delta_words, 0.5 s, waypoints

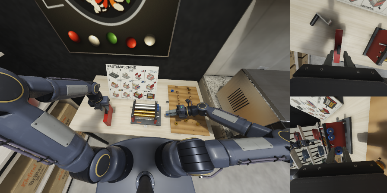R 167 650 305, -88 46 10, 46 89 -9, 24. L -281 599 315, 0 100 0, 100 0 8, 32. Base. Head -3 55. Camera 1595, 0 82 57, 100 0 0

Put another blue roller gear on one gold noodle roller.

R left 26 up 12 away 3 tipaway 3 ccw 1 tipleft 21 close 24 L right 0 B500500500 E500500
